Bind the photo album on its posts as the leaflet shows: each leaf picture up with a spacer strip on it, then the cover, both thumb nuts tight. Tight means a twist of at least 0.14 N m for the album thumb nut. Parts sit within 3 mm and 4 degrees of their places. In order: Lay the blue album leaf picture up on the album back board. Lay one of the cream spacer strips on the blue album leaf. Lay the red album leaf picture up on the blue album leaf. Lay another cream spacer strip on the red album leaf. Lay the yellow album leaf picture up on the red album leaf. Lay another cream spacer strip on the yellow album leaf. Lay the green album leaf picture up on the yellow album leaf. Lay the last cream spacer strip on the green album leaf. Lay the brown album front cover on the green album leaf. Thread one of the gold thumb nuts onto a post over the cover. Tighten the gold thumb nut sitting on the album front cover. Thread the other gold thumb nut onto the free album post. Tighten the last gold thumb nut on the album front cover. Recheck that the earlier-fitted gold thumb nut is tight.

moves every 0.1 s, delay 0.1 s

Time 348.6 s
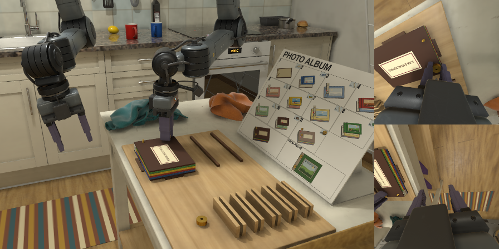C523 R429598441519598508409521463060e412543527 L484608472500600500541500591021e533543536

L499500500500556499500e500500498
L500500500500556500500e501500499
L500500500500557500500e499500500
L500500500500557500500e500500499
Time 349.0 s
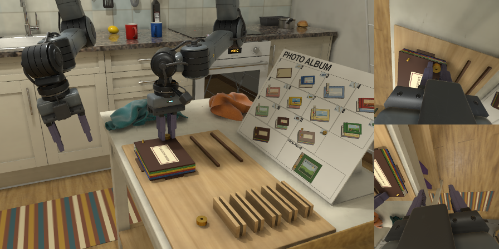C523 R429598441519598508409521463060e412542527 L484608472500600500596500528021e533542535

L500500500500557500500e501500500
L500500500500557500500e501500500
L499500500500557500500e500500500
L499500500500557500500e500500500
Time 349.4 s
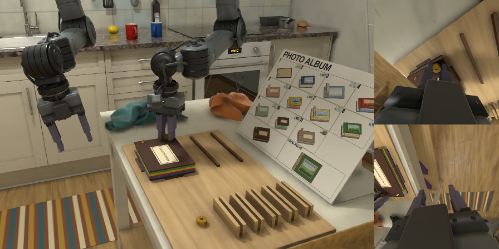C523 R429598441519598508409521463060e412542527 L484608472500600500583500444021e533542535

L500500500500557500500e500501497
L500500500500556500500e498501495
L500500500500549500500e499501495
L500500500500538500510
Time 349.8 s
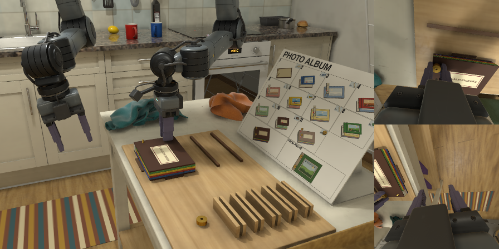C523 R429598441519598508409521463060e412542527 L484608472500600500515500401021e532543534

L500500500500522500508e499501498
hold
hold
hold
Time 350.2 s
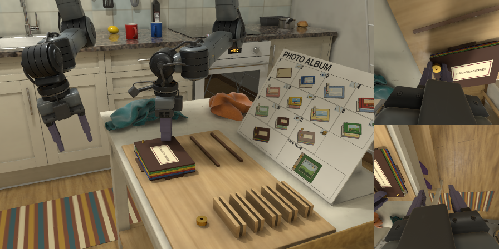C523 R429598441519598508409521463060e412543527 L484608472500600500496500400029e532543533

hold
L500500500
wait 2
L500500500500484500500
L500500500500467500500
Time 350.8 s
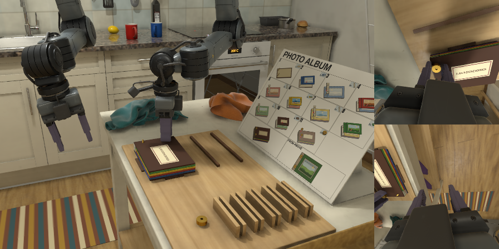C523 R429598441519598508409521463060e412543527 L484608472500600500500500400029e532543533

L500500501500455500500
L500500500500447500500
L500500500500444500500
L500500500499444500500
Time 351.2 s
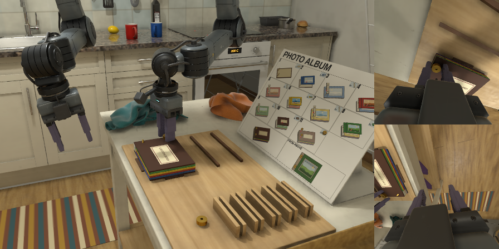C523 R429598441519598508409521463060e412543527 L484608472500600501574501433029e533542539

L500499500499444500500
L501499500500444500500
L499500500500444500500
L499500500499444500500
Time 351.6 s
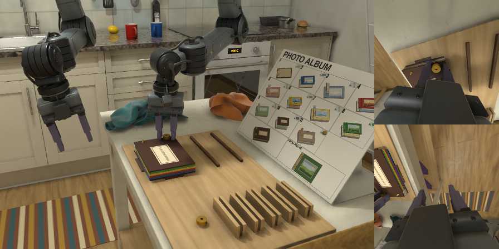C523 R429598441519598508409521463060e412543527 L484608472500600501600500502029e535541542

L500500500499443500500
L501500500500443500500
L500500500500444500500
L500500499500444500500
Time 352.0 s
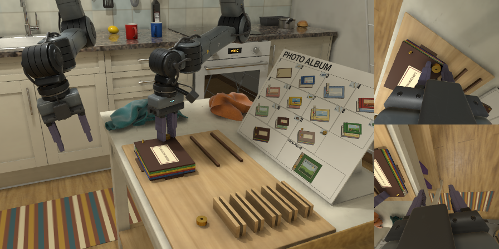C523 R429598441519598508409521463060e412543527 L484608473500600500554500584029e538539544

L501500499500443500500
L500500500500443500500
L499500500500444499500
L500500500500444499500
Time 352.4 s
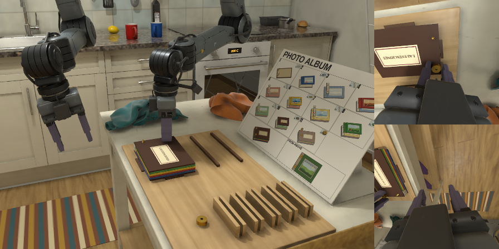C523 R429598441519598508409521463060e412543527 L484608472500600500470500595029e538540543

L500500500500444500500
L500500500500443500500
L500500500500443500500
L500500499500444500500
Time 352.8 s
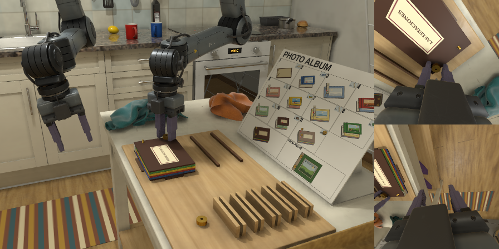C523 R429598441519598508409521463060e412543527 L484608472500600500407500538029e537540541

L500500500500444500500
L500500500500444500500e490504490
L500500500500443500500
L499500500500445500500
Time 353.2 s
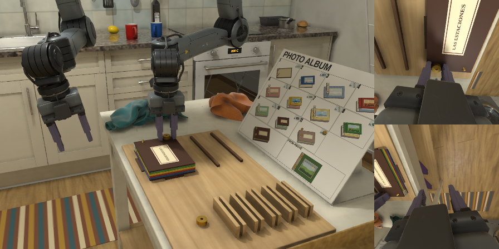C523 R429598441519598508409521463060e412543527 L484608472500600500407500463029e534541539

L500500500500452500500e496502493
L500500500501462500471
L501501500501479500500e501500497
L500500500500493500500
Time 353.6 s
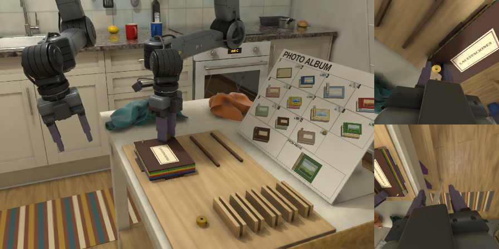C523 R429598441519598508409521463060e412543527 L484608472499600500450500413029e531543536

hold
L500500500
hold
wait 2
L499500500500515500500
